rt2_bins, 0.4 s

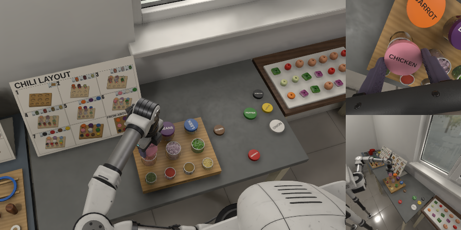R 637 113 119, 0 0 -100, 61 -80 0, 58. Base. Camera 109 241 1165, 50 -20 -84, -33 -94 3

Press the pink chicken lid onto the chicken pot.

0 129 132 126 128 128 128 145 128 128 128
